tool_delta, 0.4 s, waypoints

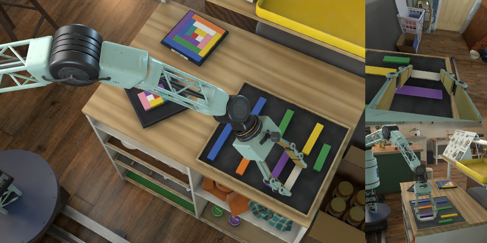R 241 1469 524, 58 73 -37, -54 0 -84, 98. Base. Camera 2293, -7 89 45, 100 8 0

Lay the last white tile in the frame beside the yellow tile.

R481499428495500506494 B500500500
